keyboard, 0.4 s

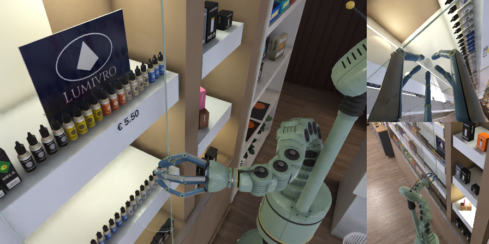R -62 625 532, -99 4 13, -14 -3 -99, 40, tips 0 -25 191, 25 -8 192, 16 21 192, -16 21 192, -25 -8 191. Camera 2046, 0 63 78, 100 0 0

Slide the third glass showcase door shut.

> a3 w2 x17 thumb 0 4 0 index -5 2 0 middle -2 -4 0 ring 3 -4 0 little 3 2 0
